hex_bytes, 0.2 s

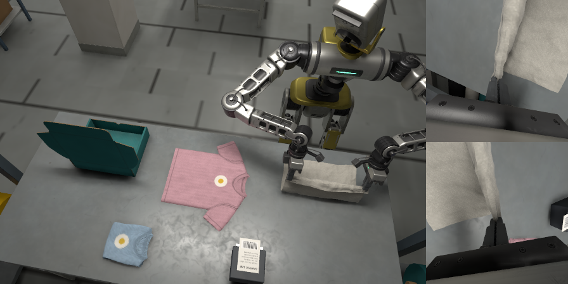R 310 1096 533, -5 94 -33, -16 -33 -93, 2. L 600 1097 485, -5 94 -33, 16 33 93, 2. Base. Camera 1207, 0 84 54, 100 0 0

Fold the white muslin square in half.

8077467DE7947EB7F8FFF8088B47D58687FA804FD5800800800
